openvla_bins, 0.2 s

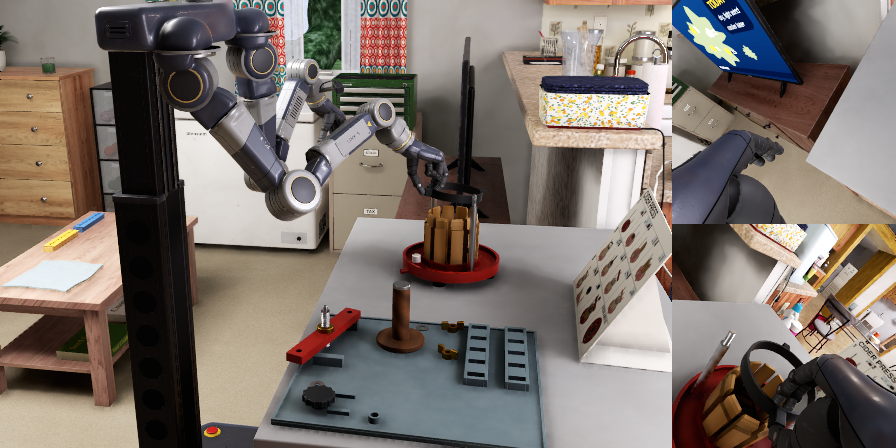R 220 -86 1788, 15 92 37, 94 -25 24, 17, tips 13 30 124, 24 61 126, 7 63 126, -10 43 56, -22 42 51. L -8 -223 2117, -2 97 23, -63 17 -76, 96, tips 15 12 123, 21 -106 124, 4 -106 125, -13 -107 122, -28 -104 102. Base. Camera 715, -1 -95 -32

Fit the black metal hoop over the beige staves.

128 128 128 128 128 128 6 129 128 128 128 128 128 128 128 128 128 128 128 128 128 128 128 128 128 128 128 128 255 128 128 128 128 128 128 128 128 128 128 128 128 128 128 128 128 128 128
